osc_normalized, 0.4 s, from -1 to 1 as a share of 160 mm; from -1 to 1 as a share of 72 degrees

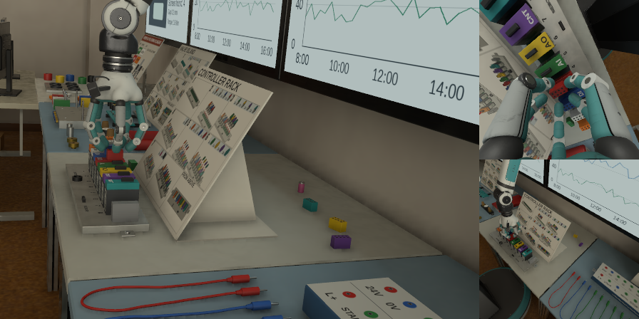R 263 -13 887, -1 -2 -100, -7 100 -2, 38, tips 0 -26 146, 26 -8 147, 15 21 146, -18 23 147, -28 -9 147. Base. Camera 124 -1185 1160, 32 92 -24, 95 -31 9

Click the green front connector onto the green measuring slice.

[0.000, 0.000, 0.007, 0.000, 0.000, 0.000, 0.54, 0.000, 0.000, 0.000, 0.000, 0.000, 0.000, 0.000, 0.000, 0.000, 0.009, -0.010, -0.001, 0.016, 0.004, 0.000, 0.000, 0.000, 0.000]
